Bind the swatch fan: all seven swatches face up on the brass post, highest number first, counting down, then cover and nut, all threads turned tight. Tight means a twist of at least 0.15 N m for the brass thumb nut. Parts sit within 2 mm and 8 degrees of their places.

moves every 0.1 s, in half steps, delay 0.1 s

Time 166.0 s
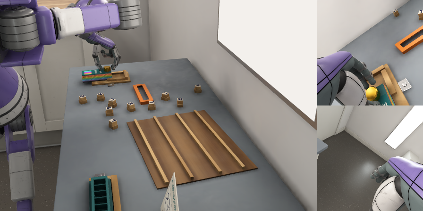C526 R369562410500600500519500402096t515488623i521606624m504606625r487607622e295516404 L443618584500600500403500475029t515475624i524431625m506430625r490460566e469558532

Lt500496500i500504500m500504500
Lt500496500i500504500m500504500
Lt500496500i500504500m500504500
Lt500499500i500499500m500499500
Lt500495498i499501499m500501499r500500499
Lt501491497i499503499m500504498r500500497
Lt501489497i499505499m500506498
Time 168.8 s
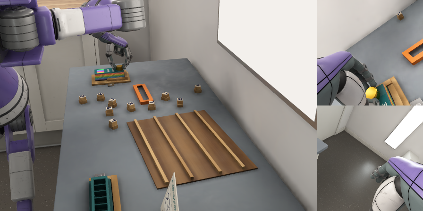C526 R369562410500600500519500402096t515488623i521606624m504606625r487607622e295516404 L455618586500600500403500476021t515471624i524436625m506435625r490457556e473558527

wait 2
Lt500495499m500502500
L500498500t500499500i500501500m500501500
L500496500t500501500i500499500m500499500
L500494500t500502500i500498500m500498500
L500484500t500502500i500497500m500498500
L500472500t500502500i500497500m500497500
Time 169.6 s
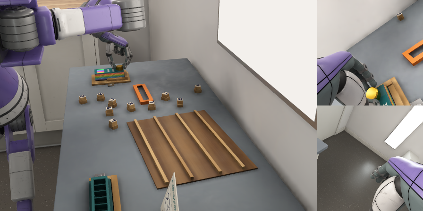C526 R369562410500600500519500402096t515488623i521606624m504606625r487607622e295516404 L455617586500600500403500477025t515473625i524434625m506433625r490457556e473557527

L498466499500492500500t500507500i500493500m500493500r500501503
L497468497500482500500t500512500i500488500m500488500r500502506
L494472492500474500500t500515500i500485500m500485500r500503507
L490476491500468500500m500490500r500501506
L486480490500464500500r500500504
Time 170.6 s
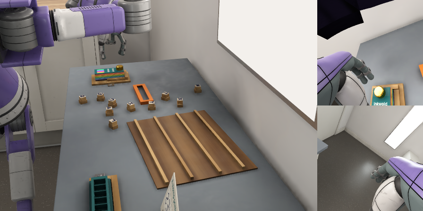C526 R369562410500600500519500402096t515488623i521606624m504606625r487607622e295516404 L449604581500600500426500433060t515491625i524416625m506416625r490460566e479556514

L480486482498464499500
L479488481499464502500
L478488483499464502500
L480486484500466500500
L482488484500468500500
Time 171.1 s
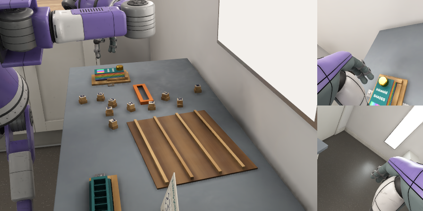C526 R369562410500600500519500402096t515488623i521606624m504606625r487607622e295516404 L443601576500600500454500411060t515491625i524416625m506416625r490460566e481557505

L484490485500470500500
L487492488499476502500
L490494491499482502500
L495496496
L498498499500498500500
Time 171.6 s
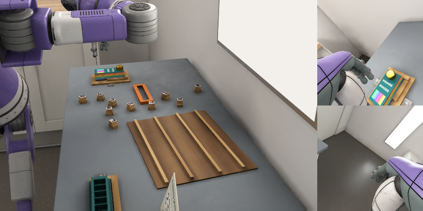C526 R369562410500600500519500402096t515488623i521606624m504606625r487607622e295516404 L439598573500600500475500403060t515491625i524416625m506416625r490460566e482558500

hold
hold
hold
hold
hold
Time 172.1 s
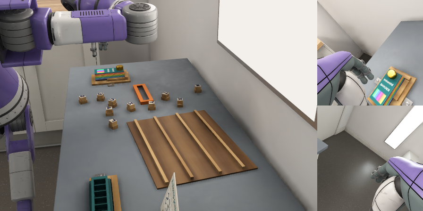C526 R369562410500600500519500402096t515488623i521606624m504606625r487607622e295516404 L439598573500600500475500403060t515491625i524416625m506416625r490460566e482558500

hold
hold
hold
hold
hold
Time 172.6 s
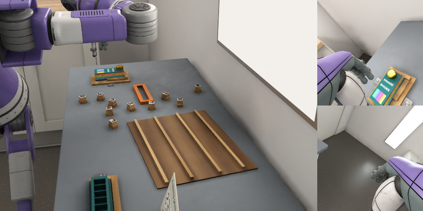C526 R369562410500600500519500402096t515488623i521606624m504606625r487607622e295516404 L439598573500600500475500403060t515491625i524416625m506416625r490460566e482558500

done
